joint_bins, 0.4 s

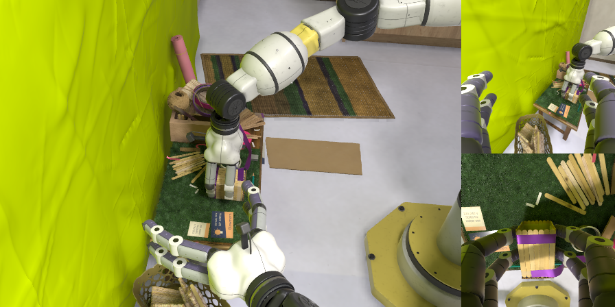R joints 85 -14 -108 41 95 -73 135, 799 157 44, 0 0 -100, 21 -98 0, 68, tips 29 -50 234, 29 43 234, -29 45 234, -29 -48 235. L joints 2 39 31 111 -82 66 -136, 703 572 389, 74 -63 -22, -65 -76 -1, 202, tips 29 117 235, 29 -117 234, -29 -117 234, -29 117 234. Torso joints 286. Camera 454 1201 1244, 21 -68 -70, -94 -33 3

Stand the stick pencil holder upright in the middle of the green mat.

145 153 119 196 97 160 169 67 128 128 128 128 128 128 128 128 128 128 128 128 128 128 128 128 128 128 128 255 128 128 128 128 128 128 128 128 128 128 128 128 128
